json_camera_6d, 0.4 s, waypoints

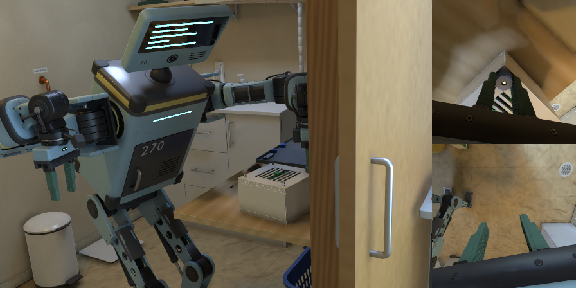R -371 114 1121, 7 96 26, -34 27 -90, 50. L 269 66 1320, 7 96 26, -17 27 -95, 24. Base. Camera 542, -7 -96 -26
{"right": {"position": [-0.371, 0.114, 1.121], "rotation": [0.936, 0.022, -0.351, -0.343, 0.266, -0.901], "gripper": 0.050}, "left": {"position": [0.269, 0.066, 1.320], "rotation": [0.984, -0.026, -0.179, -0.165, 0.269, -0.949], "gripper": 0.024}, "base": [0.000, 0.000, 0.000]}

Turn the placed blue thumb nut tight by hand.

{"right": {"position": [-0.370, 0.114, 1.120], "rotation": [0.936, 0.022, -0.350, -0.343, 0.267, -0.901], "gripper": 0.050}, "left": {"position": [0.270, 0.067, 1.320], "rotation": [0.454, 0.200, -0.868, -0.888, 0.183, -0.422], "gripper": 0.000}, "base": [0.000, 0.000, 0.000]}
